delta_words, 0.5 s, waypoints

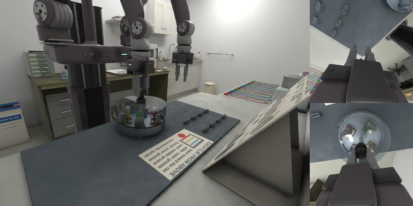R -49 160 564, 0 100 0, -70 0 -71, 32. L 133 132 739, -1 100 0, -96 -1 29, 28. Base. Camera 1129, 1 34 94, 100 -3 0

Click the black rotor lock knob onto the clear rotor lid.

R right 1 down 1 tipaway 0 open 11 L right 0 B500500500
